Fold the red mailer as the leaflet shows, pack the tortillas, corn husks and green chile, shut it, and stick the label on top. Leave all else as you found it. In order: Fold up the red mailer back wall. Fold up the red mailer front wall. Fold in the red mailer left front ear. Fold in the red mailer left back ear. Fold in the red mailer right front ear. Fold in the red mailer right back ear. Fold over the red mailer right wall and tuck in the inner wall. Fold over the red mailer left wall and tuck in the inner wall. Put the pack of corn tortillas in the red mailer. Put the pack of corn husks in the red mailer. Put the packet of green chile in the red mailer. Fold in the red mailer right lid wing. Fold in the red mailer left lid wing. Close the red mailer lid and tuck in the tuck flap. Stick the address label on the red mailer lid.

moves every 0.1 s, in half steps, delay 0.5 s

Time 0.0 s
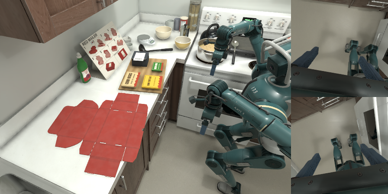C544 R596653462500600500550500587110e656611506 L566670377500600501549499587110e615628322

hold
R500496500 L500496500
R500488500e500488500 L500488500e500488500
R500478500e500476500 L500478500e500476500
R500468500e500464500 L500468500e500466500
R500458500e500460500 L500458500e500460500
R500448500e500456498 L500448500e502454502
R500448500e500458498 L500448500e502454502
R500454500e500458500 L500456500e500458502
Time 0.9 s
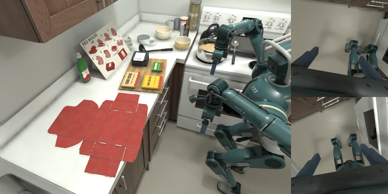C544 R596651462500600500550500587110e656610506 L566668377500600501549499587110e615627322

R500460500e500458500 L500460500e500458500
R500460500e500458500 L500460500e500458500
R500458500e500458500 L500456500e500458500
R500458500e500458500 L500458500e500458500
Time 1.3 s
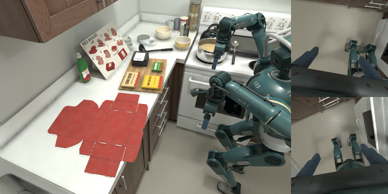C544 R596642462500600500550500587110e656602506 L566659377499600501549499587110e615619322

R500458500e500458500 L500460500e500458500
R500458500e500458500 L500458500e500458500
R500460500e500458502 L500460500e500460500
R500462500e500458502 L500460500e500460500
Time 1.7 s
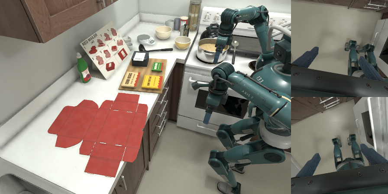C544 R596633462500600500550500587110e656593506 L566650377499600501549499587110e616610322

R500458500e500458500 L500458500e500458500
R500458500e500458500 L500458500e500458500
R500458500e500458500 L500460500e500458500
R500460500e500458500 L500460500e500458500
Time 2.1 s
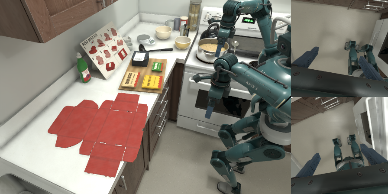C544 R596623462500600500550500587110e656584506 L566640377499600501549499587110e615601322

R500460500e500458500 L500458500e500458500
R500462500e500458502 L500460500e500460498
R500468500e499458504 L500468500e499462496
R500478500e499470504 L500480500e498474498
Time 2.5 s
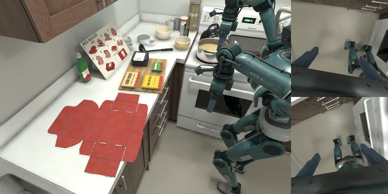C544 R596614462500600500550500587110e656575506 L566631377499600501549499587110e615592322

Re500486502
R500498500
hold
hold
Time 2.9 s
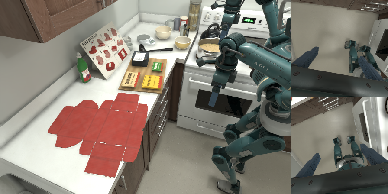C544 R596605462500600500550500587110e656566506 L566622377499600501549499587110e615583322

hold
hold
B501502501
B504505502
B508509504
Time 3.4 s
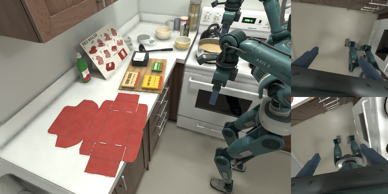C544 R596604462500600500550500587110e656562507 L566621377500600501549499587110e615579322

B512512506
B514516507
B517520508
B520523510
B523526512
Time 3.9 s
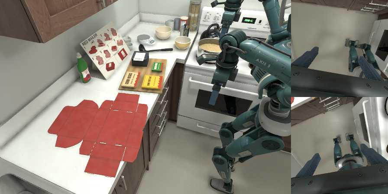C544 R595603461500600500549500587110e654562506 L565621376499600501549500587110e614579321

B525529513
B527532514
B529534515
B531535516
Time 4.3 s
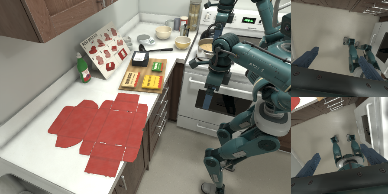C544 R586604457500600500548500588110e645562503 L558621372499600501547500588110e608579317

B532537517
B533538517
B534539517
B534540517
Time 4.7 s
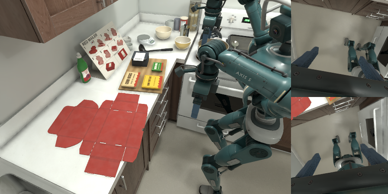C544 R568604447500600500544500590110e626562496 L543621360499600501543500590110e597579309

B534540518
B534540518
B534539518
B533538517
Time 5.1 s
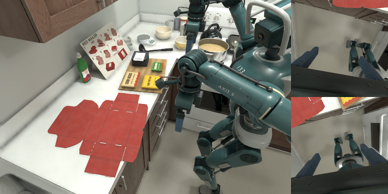C544 R547604434500600500539500592110e603562486 L526621346499600501539499592110e584579298

B532536516
B530535515
B528533514
B526530514
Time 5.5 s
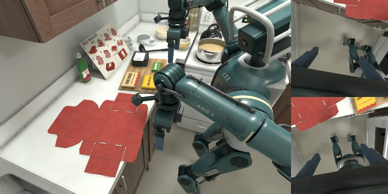C544 R525604419500600500534500594110e579562474 L509621331499600501534499594110e569579286

B524527513
B521525511
B519522509
B516518508
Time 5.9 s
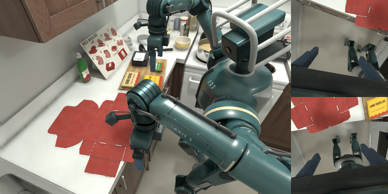C544 R508604407500600500530500595110e557562463 L496621318499600501530499595110e556579274

B513514507
B509510505
B506507503
hold
